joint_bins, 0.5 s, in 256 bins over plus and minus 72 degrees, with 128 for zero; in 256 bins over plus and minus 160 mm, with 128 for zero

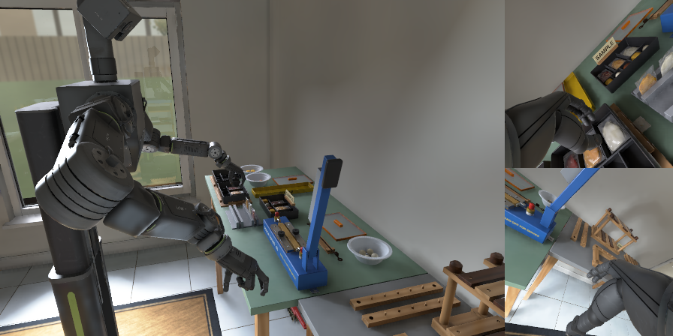R joints 17 87 -66 131 6 -55 100, 344 -358 142, 0 0 -100, 94 -34 0, 74, tips 13 -4 105, 20 83 106, 6 83 105, -9 34 55, -18 33 50. L joints 3 52 -13 84 49 -42 3, 488 442 87, -1 2 -100, -100 2 1, 22, tips 13 -22 105, 20 -57 105, 6 -57 105, -9 -34 55, -18 -33 50. Torso joints 865. Base. Camera 218 -972 652, 23 92 -32, 97 -25 -2

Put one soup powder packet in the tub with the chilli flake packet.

128 128 128 128 128 128 128 236 128 128 128 128 128 128 128 128 128 128 128 128 128 128 128 127 128 128 129 128 128 129 69 128 128 128 128 128 128 128 128 128 128 128 128 128 128 128 128 128 128 128
